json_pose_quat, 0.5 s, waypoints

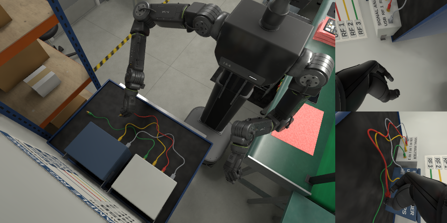R 482 -377 57, 53 -40 -75, 56 83 -4, 2, tips 14 28 104, 13 48 105, 6 38 52, -9 36 47, -18 35 43. L 466 208 135, 35 74 -57, -91 42 0, 13, tips 13 -21 104, 12 -57 106, 5 -36 62, -8 -33 56, -18 -33 49. Base. Camera 714 20 958, -37 -23 -90, -57 82 3
{"right": {"position": [0.482, -0.377, 0.057], "rotation": [0.334, 0.266, 0.896, -0.121], "gripper": 0.002, "thumb": [0.014, 0.028, 0.104], "index": [0.013, 0.048, 0.105], "middle": [0.006, 0.038, 0.052], "ring": [-0.009, 0.036, 0.047], "little": [-0.018, 0.035, 0.043]}, "left": {"position": [0.466, 0.208, 0.135], "rotation": [0.392, -0.478, 0.746, 0.248], "gripper": 0.013, "thumb": [0.013, -0.021, 0.104], "index": [0.012, -0.057, 0.106], "middle": [0.005, -0.036, 0.062], "ring": [-0.008, -0.033, 0.056], "little": [-0.018, -0.033, 0.049]}, "base": [0.000, 0.000, 0.000]}

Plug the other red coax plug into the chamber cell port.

{"right": {"position": [0.511, -0.365, 0.065], "rotation": [0.323, 0.113, 0.938, -0.047], "gripper": 0.000, "thumb": [0.017, 0.047, 0.096], "index": [0.017, 0.030, 0.097], "little": [-0.018, 0.034, 0.044]}, "left": {"index": [0.012, -0.057, 0.105]}}
